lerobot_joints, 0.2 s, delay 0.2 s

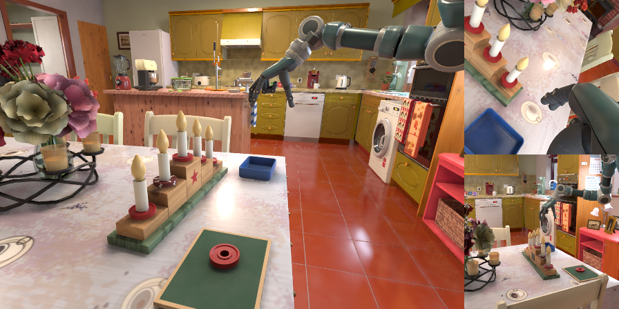R joints -31 25 48 109 59 -68 -32, 288 -484 227, 0 0 -100, 100 0 0, 96, tips 15 -12 123, 23 106 124, 6 106 125, -10 40 66, -21 39 60. Torso joints 915. Base. Camera 314 284 297, 12 -95 -30, -99 -13 2
{"j1.pos": -31.3, "j2.pos": 25.3, "j3.pos": 48.0, "j4.pos": 109.0, "j5.pos": 58.9, "j6.pos": -68.3, "j7.pos": -32.3, "grip.pos": 100, "thumb_x.pos": 15.0, "thumb_y.pos": -12.3, "thumb_z.pos": 123.0, "index_x.pos": 23.2, "index_y.pos": 105.5, "index_z.pos": 124.3, "middle_x.pos": 6.1, "middle_y.pos": 106.3, "middle_z.pos": 125.3, "ring_x.pos": -9.7, "ring_y.pos": 39.8, "ring_z.pos": 66.3, "little_x.pos": -21.5, "little_y.pos": 38.9, "little_z.pos": 59.9, "t1.pos": 915.0, "forward.pos": 0.0, "left.pos": 0.0, "turn_left.pos": 0.0}

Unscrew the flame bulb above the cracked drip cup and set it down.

{"j1.pos": -30.4, "j2.pos": 23.9, "j3.pos": 46.8, "j4.pos": 111.5, "j5.pos": 54.6, "j6.pos": -68.3, "j7.pos": -27.1, "grip.pos": 92, "thumb_x.pos": 15.0, "thumb_y.pos": -3.8, "thumb_z.pos": 124.0, "index_x.pos": 23.2, "index_y.pos": 93.9, "index_z.pos": 125.4, "middle_x.pos": 6.1, "middle_y.pos": 97.3, "middle_z.pos": 125.3, "ring_x.pos": -9.8, "ring_y.pos": 39.8, "ring_z.pos": 66.1, "little_x.pos": -21.3, "little_y.pos": 38.9, "little_z.pos": 59.9, "t1.pos": 915.0, "forward.pos": 0.1, "left.pos": 0.0, "turn_left.pos": 0.0}
